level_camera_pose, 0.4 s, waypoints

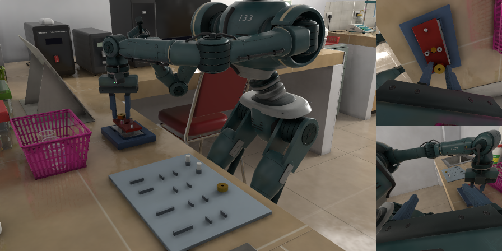R -115 206 1225, 41 20 -89, -90 -3 -43, 110. L -211 355 1027, 0 100 -1, -100 0 -1, 30. Base. Camera 421, 0 36 93, 100 1 0
R471552556541520411410497457110 L447589507500600499400500499030 B500500500

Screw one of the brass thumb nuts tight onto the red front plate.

L447589507499600499427498431030
